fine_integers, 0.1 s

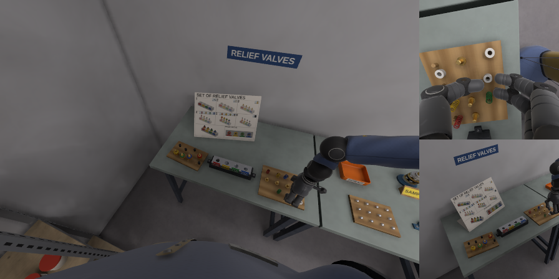R 465 -369 49, 0 1 -100, -90 43 0, 17, tips 0 -21 158, 15 19 160, -15 19 160. Base. Camera 132 0 830, 64 8 -77, 12 -99 -1
46547,-36925,4943,-16669,26557,48,1728,0,-2095,15848,1517,1908,15991,-1517,1859,15975,0,0,0

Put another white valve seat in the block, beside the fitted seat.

45060,-40379,4860,-16683,26599,-8,1720,0,-2086,15849,1517,1947,16005,-1517,1871,15967,0,2,-4
